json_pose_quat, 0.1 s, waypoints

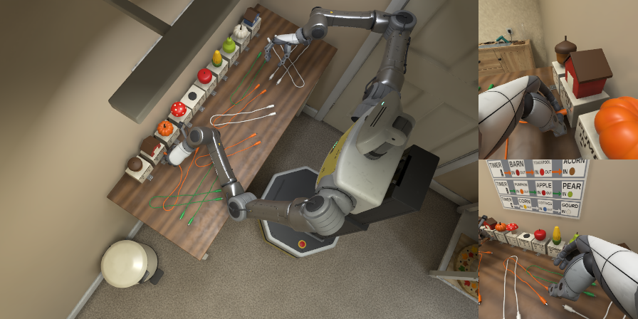R 518 -333 203, 0 54 -84, 100 0 0, 40, tips 14 23 134, 25 79 135, 6 79 135, -11 80 131. L 739 238 30, 52 -1 -86, -3 -100 0, 0, tips 18 -40 122, 20 -61 122, 7 -49 68, -11 -47 60. Base. Camera 302 523 1513, 9 -28 -96, -87 -49 6
{"right": {"position": [0.518, -0.333, 0.203], "rotation": [0.201, -0.677, -0.679, -0.200], "gripper": 0.040, "thumb": [0.014, 0.023, 0.134], "index": [0.025, 0.079, 0.135], "middle": [0.006, 0.079, 0.135], "ring": [-0.011, 0.080, 0.131]}, "left": {"position": [0.739, 0.238, 0.030], "rotation": [0.002, 0.963, -0.015, 0.269], "gripper": 0.000, "thumb": [0.018, -0.040, 0.122], "index": [0.020, -0.061, 0.122], "middle": [0.007, -0.049, 0.068], "ring": [-0.011, -0.047, 0.060]}, "base": [0.000, 0.000, 0.000]}

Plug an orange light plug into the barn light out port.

{"right": {"position": [0.519, -0.333, 0.202], "rotation": [0.199, -0.677, -0.680, -0.200], "gripper": 0.039, "middle": [0.006, 0.078, 0.135]}, "left": {"position": [0.746, 0.237, 0.030], "rotation": [0.003, 0.963, -0.015, 0.270], "thumb": [0.021, -0.062, 0.111], "index": [0.023, -0.041, 0.111], "ring": [-0.011, -0.046, 0.060]}}
